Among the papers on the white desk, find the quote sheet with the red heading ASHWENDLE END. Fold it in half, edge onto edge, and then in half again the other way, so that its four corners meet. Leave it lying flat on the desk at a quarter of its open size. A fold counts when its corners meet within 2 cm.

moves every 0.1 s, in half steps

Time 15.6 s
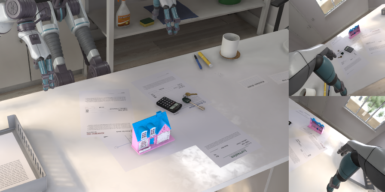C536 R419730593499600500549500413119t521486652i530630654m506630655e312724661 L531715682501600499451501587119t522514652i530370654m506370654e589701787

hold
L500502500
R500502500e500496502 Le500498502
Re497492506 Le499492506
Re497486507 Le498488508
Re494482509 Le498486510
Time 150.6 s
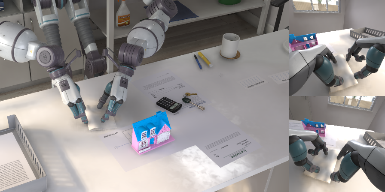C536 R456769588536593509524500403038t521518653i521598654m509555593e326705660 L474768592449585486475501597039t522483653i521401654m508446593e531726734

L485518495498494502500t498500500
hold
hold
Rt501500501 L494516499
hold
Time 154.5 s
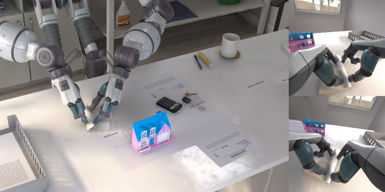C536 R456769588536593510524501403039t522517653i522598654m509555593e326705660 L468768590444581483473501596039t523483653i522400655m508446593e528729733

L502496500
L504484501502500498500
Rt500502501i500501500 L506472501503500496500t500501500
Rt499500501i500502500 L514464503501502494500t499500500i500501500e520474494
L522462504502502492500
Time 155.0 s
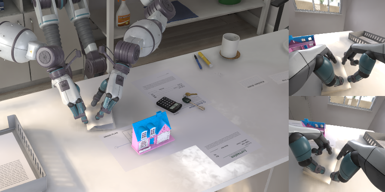C536 R456769588536593509524500403036t522519653i522597655m509555593e326705660 L470763590447583484473501596040t522483654i522400655m508446593e530726733

R500504502t499499500 L531456506504502491500
R498500500 L537456507504504489500
R492490498i499502500 L545458509504504491500
R485480495 L549466511503502493500
R476468489499500504500i499500500 L560474514
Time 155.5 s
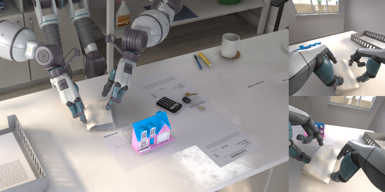C536 R454767588536593510524501403038t522518653i521599655m509555593e325704660 L481752593454588488475500597040t522483654i521401655m508446593e538719733

R469460484498500508500i500499500 L570482518e540482524
R465458481498500508500 L576488519500502500500e541482528
R465462481498500508500 L572486516e536486525
R476478487499500506500 L545492511
R493492497
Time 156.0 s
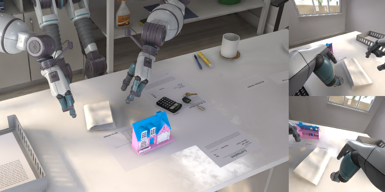C536 R446757583530595508524501403038t522518653i521598655m509555593e320698660 L498748597454588488476501597040t521483654i521401655m508446593e547715740

hold
hold
hold
L500500500
R504508501500500498500t500496500i501503500 L485506493t500504500i500496500
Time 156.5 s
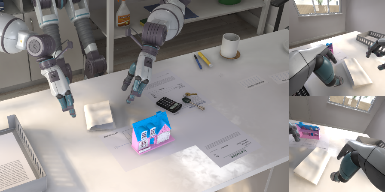C536 R446757583530595508524501403038t522518653i521598655m509555593e321697660 L498748597454588488476501597040t521483654i521401655m508446593e547715740

R514520503502500492500t500493500i501507500 L461514482t500507500i500493500
R520528504505502487500t500490500i500510500 L439520476t500510500i500490500
R520530502505502485500t500490500i500510500 L434522473500498500500t500511500i500489500
R520528502503502486500 L437522476t500509500i500492500e463506470
R520526504500502490500i500503500 L443524479i500495500
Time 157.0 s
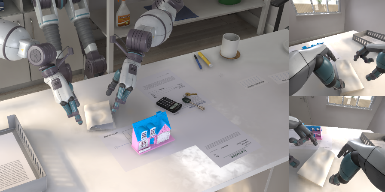C536 R452764584541591511523501403056t521506653i522610655m509555593e322702661 L482753591454588488475500597060t521497654i521387655m508446593e538718733

R518524503500502492500 L452526483
R513524505e508508500 L460532488
R510520502 L473534493
R506514499 L488534498
R506512503 L496534501
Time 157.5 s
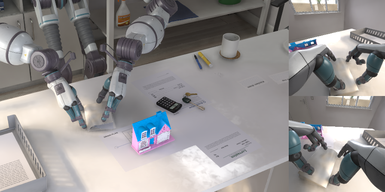C536 R454769585543590510522500402057t521506653i521611655m509555593e324705661 L475762588454588488476500597062t521498654i521386655m508446593e531721729

L502532500
L504530501
R500506500 L504528499
Ri500499500 L502520500t500495500i500505500m500500498
R500506500 L502510500t500491501i500509501m500501496
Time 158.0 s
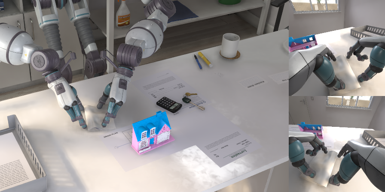C536 R455769585543590510522500402057t522505653i521611655m509555593e324705661 L475768589454588488476500597060t522497654i521388655m508446592e529724730

Lt501488501i501512501
Lt500491500i501508500m500500496
Lt499497500i500502500m500500496
Lt499499499m500500496
Lt499499499i500500499m500500496
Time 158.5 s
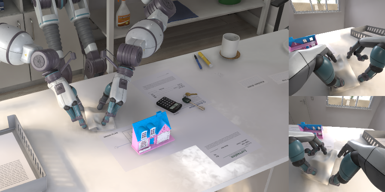C536 R455769585543590510522500402057t522505653i521611655m509555593e324705661 L475768589454588488475501597049t522490654i522395656m508446586e529724730

Ri500499500
Lt499499500m500499499
R502502502498500500500 L500508498t499497500i499502500m500500502
R504498503494498499500t499500499i500498500 L498514498m500500503
R504496503492498498500i500499500 L498520500t499497500m500500504
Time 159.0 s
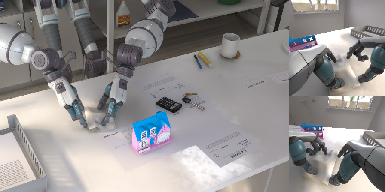C536 R455769585544590508523497403056t521505653i521610655m509555593e324706661 L475768588454588488476501597050t522491653i522395655m508446586e529724730

R502494500492500498500i500501500 L496524499502500500500m500500503
R502498498494500499500t500500501i500501500 L494526499t499498500m500500503
L490526498502500498500
L488526498m500500502
R501504496 L486526497
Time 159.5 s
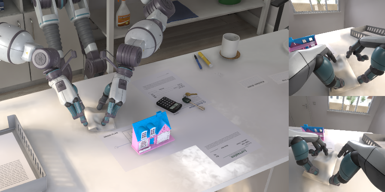C536 R456768586544590504523493403057t521505654i521611655m509555593e323706662 L475768588454588488476501597050t522491653i521396654m508446590e528724730

R499508496504498501500 L486526499502502500500
R501510496508498502500 L486526499m500500501
R501510494510500502500 L488526500i500501500
R501510494510500502500 L488526500e494502497
Rt500500499 L486526499
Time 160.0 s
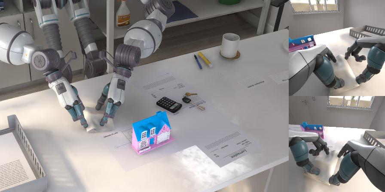C536 R456769585543590511524500403057t521505654i521611654m509555593e325706661 L473768588454588488476501597050t522491653i521395654m508446591e528723729

R501506496 L484526497502502500500
R500506498502500500500 L484526499
L484526499502502500500
L484526499
L484526497
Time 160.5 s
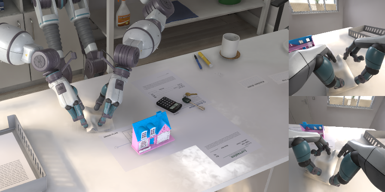C536 R456769586543590511524500403057t521505653i522611654m509555593e325705661 L472768587454588489478501597049t522490653i521395654m508446591e527723728

hold
Rt501500501
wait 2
Ri500499500
L492526500
L496520501
R501506496 L502514502502498500500
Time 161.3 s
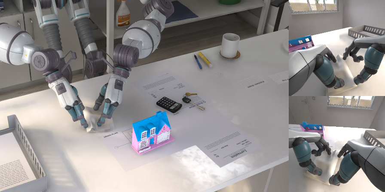C536 R456769585543590511524500403057t521505654i522611654m509555593e325705661 L471768587454588489478501597049t522490653i521395654m508446591e527723728

R499504496 L506508503502496500500
R496500497i499499501 L509500504500496500500
R493494497500502502500 L511488504
R488488498 L509474504500502502500
R482482497500502500500i500501500 L510464502t499499500
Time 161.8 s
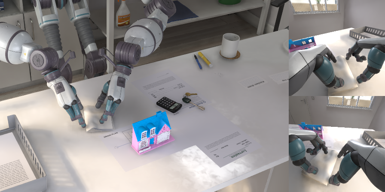C536 R454768585542590510523500403057t522505654i521610655m509555593e324705661 L474764588454588488476501597047t522489653i521396654m508446591e529723729

R478482496 L513464505502504500500i500501500
R486490497 L527464507t500501500i500498500m500500502
L541464508t500505500i500494500e533478508
L549468509t500508500i500491500
R500500500 L545472509t500508500i500492500
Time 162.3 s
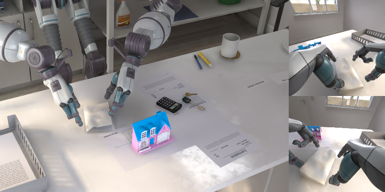C536 R451766584543590510522500403057t522505654i521611655m509555593e321703662 L483755590454588489478500597056t521494653i521389654m508446593e536718731

L526482505
L508494502
hold
hold
hold
R500500500 L498502500
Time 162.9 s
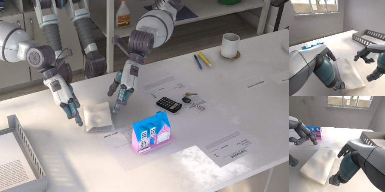C536 R451766584543590510523501403057t522505654i521611655m509555593e321703662 L485753591454588490478500597061t521497653i521387654m508446593e538717732

R502502498 L482510490
R507502497500502500500 L467520483500502500500
R509504498 L465528483
R509502498 L474532487
R508502500 L487532495
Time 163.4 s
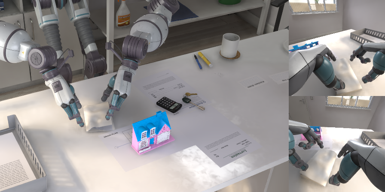C536 R453766584543590510522501402057t522505654i521611655m509555593e323704661 L478759587454588490479500598061t521497653i521387654m508446593e532719729

R510502500500502500500 L494532499
R508504500 L500532500498500500500
R506506499 L502530500e499506504
R504508501 L504526501
R504510503 L502520500500500500500
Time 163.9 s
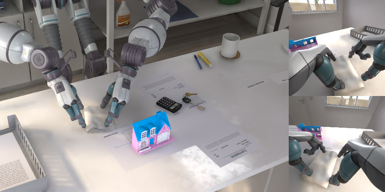C536 R455767584543590510521501402057t522505654i521611655m509555593e325705661 L478767587454588490479500598061t521497653i521387654m508446593e530721729

R504512503
R502514500 L500504500
hold
Ri500500499
Lt500501500
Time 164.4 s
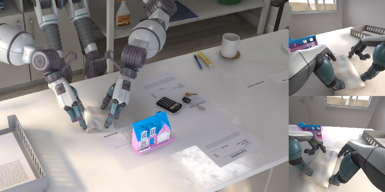C536 R455769584543590509521500402057t522505654i521611655m509555593e325706661 L478768587454588490479500598061t522498653i521386654m508446593e530722729

hold
R500504500
hold
L498506500t499500500i500499500
Rt499500499 L498510500
L496516499
L496520499
Ri500498501 L492524498
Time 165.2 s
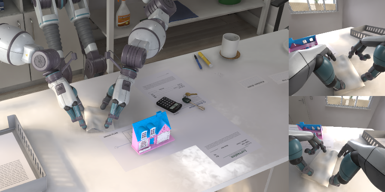C536 R455769584543590509521500402057t521505653i521612654m509555593e325706661 L478768587454588490479500598062t522499653i521386655m508446593e529722729

L488524498
L482524499
R501504496 L480524498
Re501492496 L480524496t499498500
L480524496
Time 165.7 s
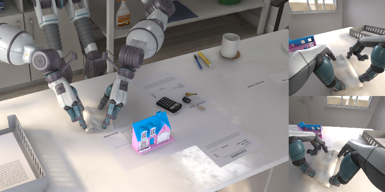C536 R455769584543590509521500402057t521505653i521611655m509555593e325706661 L475768587454588490479500598065t521500653i521384654m508446593e528722728

L480524496t499497500i500502501
L480524498t499496501
L480524498t500495501i500503501
L480524496
Ri500499499 L482524497t501495500i501504500
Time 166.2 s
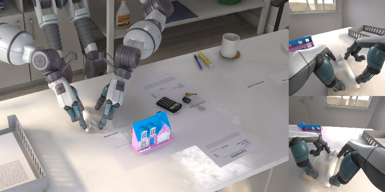C536 R455769584543590509521500402057t521505653i521611655m509555593e325705661 L472768586454588490479500598065t520500653i521384655m508446593e526722727

Lt501494500i501505500
hold
Lt501493501i501505501
hold
Lt500492501i500506501
L498520502t500496501i500502501
Ri501500501 L502514502500498500500t500498501i500501501
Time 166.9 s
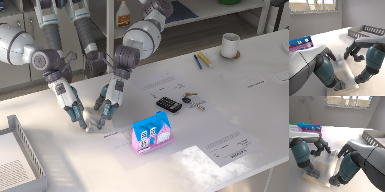C536 R455769584543590509521500402057t521505653i521610654m509555593e325705661 L472768586454588490479500598062t522498653i522385655m508446593e526722727

L507508503500496500500t499500501i500500501
Ri500500501 L512502502500496500500
L516490503t498502500i499499500
L516474503500500500500t498503500
Ri500502500 L515464505500502500500t499503499i499498499
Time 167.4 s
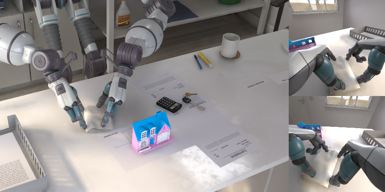C536 R455769584543590509521500402056t521505653i522609655m509555593e325705661 L475764587454588489477500597065t521500654i522384655m508446593e528722728

L515462505500504500500e522478500
L527470507t500496500i500502500m500500498
L545478511t500501500i500499500m500499500
Ri499502499 L552492516
L552496514m500500501
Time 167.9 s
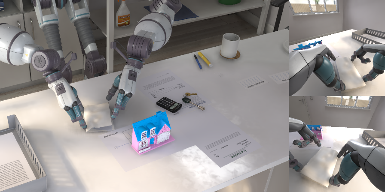C536 R455769584543590509521500402057t521505653i522610655m509555593e325705661 L485758590454588490479501598067t521501653i521383655m508445593e535718731

L540512512
L527526507
L513528505
L504514501
hold
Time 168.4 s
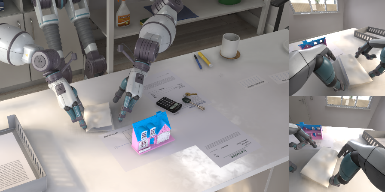C536 R455769584543590509521500402057t521505653i521611654m509555593e325705661 L490762592454588490479500598067t521501653i521382655m508446593e538720735

hold
hold
R500506500 L493502497498504500500
R500508500 L483504493496508499500
R500510500 L480506490494508499500
R500512500t501500500 L480506490494508499500
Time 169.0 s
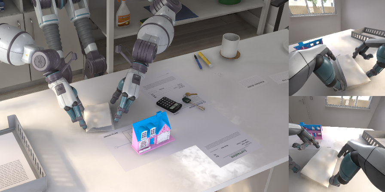C536 R455769584543590509521500402057t521505653i521611654m509555593e325705661 L487763590454588489484504599067t521501653i521382655m508446593e536721733

R500512500t501500501 L483506493e497498493
L487504495e497498495
L489504496500498500500e494500497
L489506496
R500512500 L491510496502498500500
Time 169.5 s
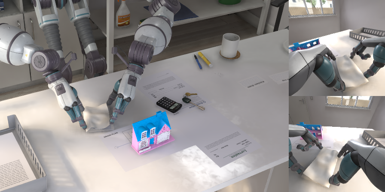C536 R455769584543590509521500402057t522505654i522611654m509555593e325705661 L483764589454588489485504599067t521501653i521382655m508446593e534720732

Ri499501501 L493510497504496501500
L493510497504496501500
L494512497504496501500t501501500
Rt500501500i500497500 L496512497504496501500
Rt500509500i500490500m500500497 L498510498504496501500
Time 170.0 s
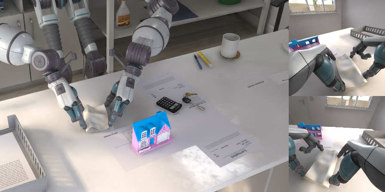C536 R455769584543590509521500402057t522505654i522610655m509555593e325705661 L481766589453588490481501598068t521503653i521382655m508446593e532721731

Rt500518500i501481499m500499496 L496510497502496500500
Rt501524499i502476499 L496508497
Rt500518499i501482499m500500496 L498506498500498500500t501499500
Rt499514498i500488498m500500496 Lt502499500
Rt498509499i499493499m500500496
